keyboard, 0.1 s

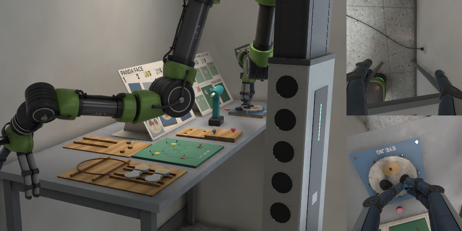R 355 431 2174, -5 100 -7, -58 -8 -81, 4, tips 0 -10 145, 12 10 146, -12 12 146. L -405 428 1103, -17 99 -3, -81 -12 57, 126, tips 0 75 145, 12 -74 147, -12 -74 147. Base. Camera 495, 0 23 97, 100 0 0

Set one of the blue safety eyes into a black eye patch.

R> f2 w1 x4
